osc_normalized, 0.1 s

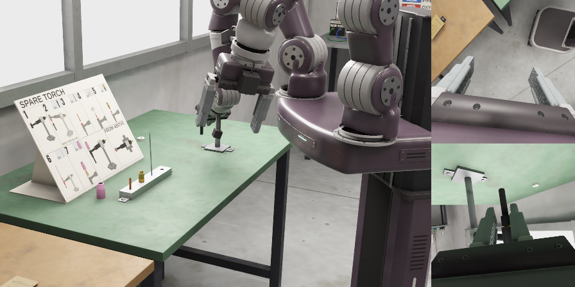R 244 -539 913, 12 -81 -57, 99 15 -1, 25. L 371 248 1137, 17 -23 -96, -98 -3 -17, 94. Base. Camera 661 1321 1445, -23 -93 -30, -97 23 3

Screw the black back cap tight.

[0.012, 0.002, 0.000, -0.005, -0.006, -0.301, 0.46, 0.000, 0.000, 0.000, 0.000, 0.000, 0.000, -1.00, 0.000, 0.000, 0.000]
